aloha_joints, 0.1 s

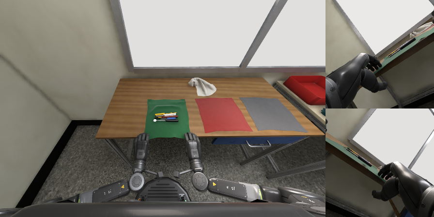R joints 11 43 -78 111 -74 -72 109, 354 -142 827, 76 3 -65, 65 3 76, 50, tips 15 14 124, 21 80 125, 4 79 125, -13 80 122, -28 82 109. L joints 3 33 -70 109 -77 -68 101, 352 93 828, 76 -2 -65, -64 2 -76, 50, tips 15 -14 124, 21 -79 125, 4 -79 125, -13 -79 122, -27 -82 109. Torso joints 356. Base. Head 0 49. Camera 70 0 1445, 66 0 -75, 0 -100 0
[0.050, 0.579, -1.213, 1.900, -1.353, -1.186, 1.764, 0.52, 0.015, -0.014, 0.124, 0.021, -0.079, 0.125, 0.004, -0.079, 0.125, -0.013, -0.079, 0.122, -0.027, -0.082, 0.109, 0.183, 0.756, -1.369, 1.940, -1.286, -1.262, 1.900, 0.52, 0.015, 0.014, 0.124, 0.021, 0.080, 0.125, 0.004, 0.079, 0.125, -0.013, 0.080, 0.122, -0.028, 0.082, 0.109, 0.356, 0.000, 0.000, 0.000, -0.001, 0.849]

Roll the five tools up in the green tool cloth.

[0.053, 0.579, -1.211, 1.894, -1.350, -1.182, 1.769, 0.52, 0.015, -0.014, 0.124, 0.021, -0.079, 0.125, 0.004, -0.078, 0.126, -0.013, -0.079, 0.122, -0.027, -0.081, 0.109, 0.186, 0.754, -1.367, 1.934, -1.283, -1.259, 1.903, 0.51, 0.015, 0.014, 0.124, 0.021, 0.079, 0.125, 0.004, 0.078, 0.125, -0.013, 0.080, 0.122, -0.027, 0.082, 0.109, 0.356, 0.000, 0.000, 0.000, -0.001, 0.848]
